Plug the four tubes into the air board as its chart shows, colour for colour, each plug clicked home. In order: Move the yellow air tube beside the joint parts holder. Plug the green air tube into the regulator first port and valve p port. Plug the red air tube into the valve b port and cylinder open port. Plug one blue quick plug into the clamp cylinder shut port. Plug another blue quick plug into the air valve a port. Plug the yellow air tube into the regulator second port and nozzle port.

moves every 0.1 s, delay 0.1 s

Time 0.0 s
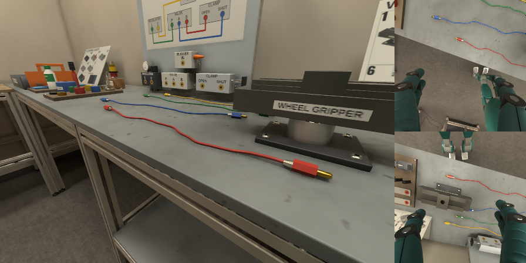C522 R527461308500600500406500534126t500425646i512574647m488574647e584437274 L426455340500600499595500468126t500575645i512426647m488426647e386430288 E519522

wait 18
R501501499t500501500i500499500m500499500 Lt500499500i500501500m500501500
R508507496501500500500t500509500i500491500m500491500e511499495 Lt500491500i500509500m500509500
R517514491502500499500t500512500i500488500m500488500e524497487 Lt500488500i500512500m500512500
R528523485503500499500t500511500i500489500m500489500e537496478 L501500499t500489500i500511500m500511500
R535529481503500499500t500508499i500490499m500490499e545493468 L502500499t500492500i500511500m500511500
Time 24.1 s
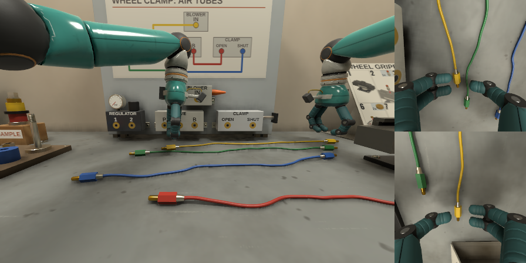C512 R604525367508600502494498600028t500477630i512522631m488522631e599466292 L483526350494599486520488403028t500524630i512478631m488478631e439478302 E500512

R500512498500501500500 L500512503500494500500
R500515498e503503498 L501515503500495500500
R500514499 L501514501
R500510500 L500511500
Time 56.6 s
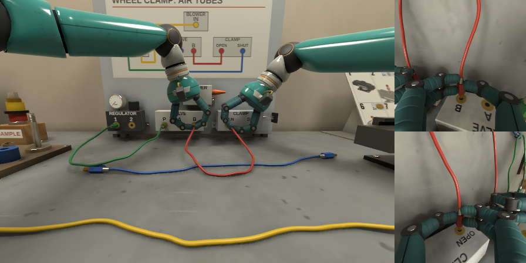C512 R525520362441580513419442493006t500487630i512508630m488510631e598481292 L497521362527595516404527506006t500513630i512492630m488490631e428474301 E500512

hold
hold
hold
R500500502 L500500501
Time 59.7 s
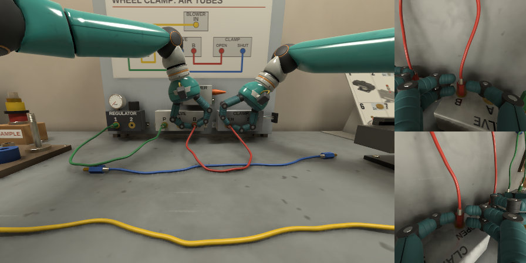C512 R525520366441580512419442493020t500480629i512518630m488518630e594481294 L497521365527595516404527506021t500520630i512482630m488482630e431473301 E500512

R507492493t500498500 L497490493500499500500t500502500i500497500m500497500
R513486486499502499500e520489490 L494482484500497500500
R522482477496509496500 L491478475498489501500
R529482472493516493500m500499500 L491480470495480503500
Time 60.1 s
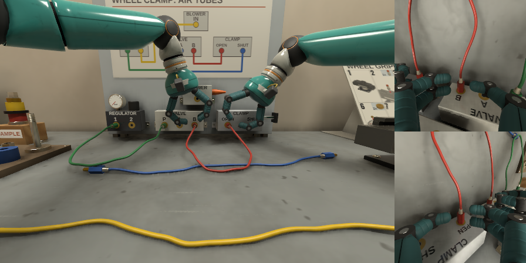C512 R529516361443581513418443496029t500476629i512523631m488523631e599479291 L495516361527595517404527502030t500524629i512477630m488477630e427472301 E500512

R530489475491521490500 L492487472493475504500
R527495480490523489500 L494495477493473504500e495490499
R525500482489524489500 L495500479493472504500
R525502483489524489500 L495502480493472504500
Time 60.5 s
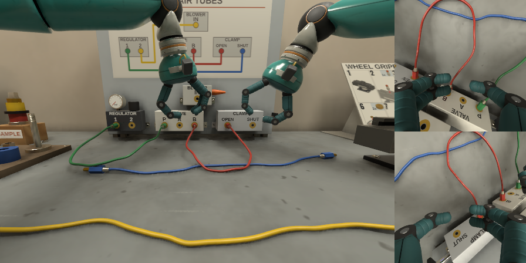C512 R542512351460590518415457530029t500477629i512523631m488522631e611470284 L492511349515597516409520464029t500524629i512477630m488477630e422467300 E500512

R526503483489525489500 L495502480493472503500
R527505483489525489500 L495504480493472503500
R527507483489524488500e503489496 L495505480493472504500
R527508482489524488500e502490497 L495505479493472504500
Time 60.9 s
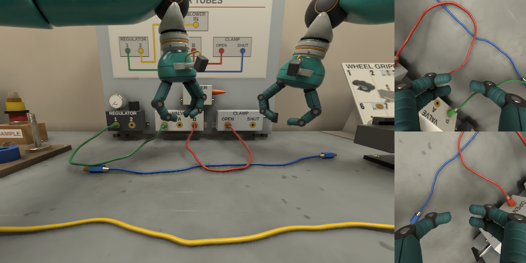C512 R554513344482597514428477565029t500477629i512522631m488522631e614465281 L490512340505599511431511428029t500524629i512477630m488477630e422466300 E500512

R528509483490524489500e502495498 L494506479493473504500
R529511483490524489500e502497498 L494508479493472504500
R528513486490523489500 L494508480493472504500
R527515490491522490500 L493508480493473503500
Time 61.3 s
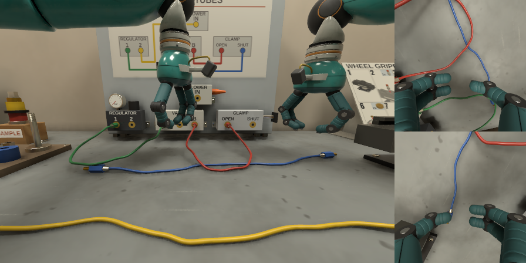C512 R567517336502600502454499589029t500477629i512522631m488522631e615462280 L487515331496600501466500406029t500524629i512477630m488477630e422467300 E500512

R523519495492517492500 L490513482493473503500e493505498
R516516499495510495500 L488515485494475503500
R508510500498505497500 L487516489496480503500
L488515494497487502500
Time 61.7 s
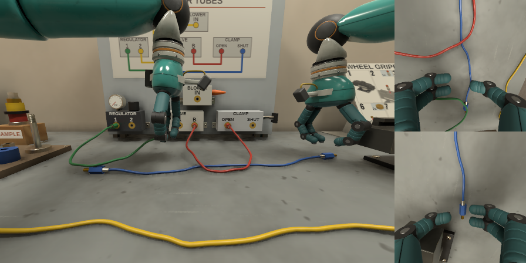C512 R576525334511599491475512596029t500477629i512522631m488522631e615464280 L482521323493599490504490401029t500524629i512477630m488477630e419470299 E500512

L493508498498493501500
hold
hold
R499509502
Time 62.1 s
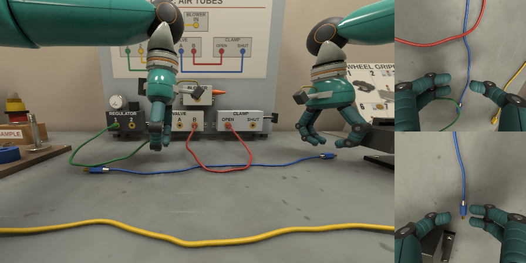C512 R576525334511599491476512596029t500477629i512522631m488522631e614464280 L480524322493599487514488402029t500524629i512477630m488477630e417472298 E500512

R497518503
R498519502 L500501500
R499513501
R500507499
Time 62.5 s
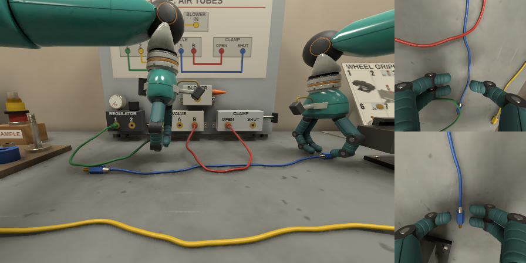C512 R575531334511599491476512596029t500477629i512522631m488522631e614467281 L480524322493599487513488402029t500524629i512477630m488477630e417472298 E500512

R500503499
R500501500
hold
Rt500504500i500496500m500496500
Rt500505500i500495500m500495500
Rm500495500
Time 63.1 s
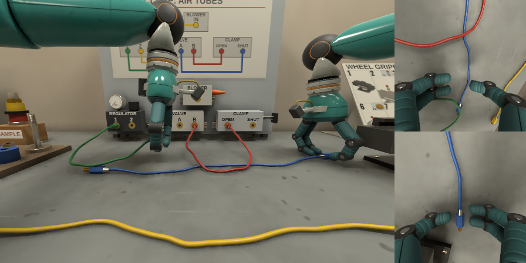C512 R575533334511599491476512596027t500477629i512521630m488521631e614468281 L480524322493599487513488402029t500524629i512477630m488477630e417472298 E500512

Rt500503500i500496500m500495500
Ri500496501m500495500
Rt500503500i500496501m500495500
Rt500503500i500496500m500495500
